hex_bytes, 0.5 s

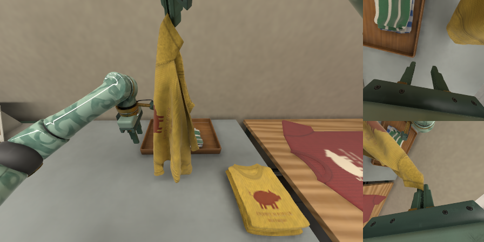R -16 -35 301, 1 54 84, -72 -58 38, 3. L -178 328 372, 0 100 10, 0 10 -100, 41. Base. Head 0 34. Camera 1307, 0 57 82, 100 0 0

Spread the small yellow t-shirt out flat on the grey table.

7FD7FD800800800800FC3800800800800800800A177F3B5D800800800
